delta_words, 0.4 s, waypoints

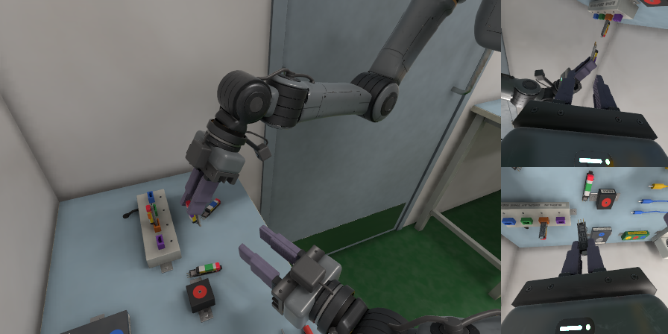R -96 367 365, -43 85 -31, 58 0 -81, 16. L 17 375 284, -71 0 71, -70 12 -70, 36. Base. Camera 547, 1 61 79, 100 -2 0

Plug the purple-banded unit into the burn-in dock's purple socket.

R left 77 down 40 away 24 tipnear 2 cw 12 tipleft 3 close 16 L right 4 near 4 tipaway 0 B500500500
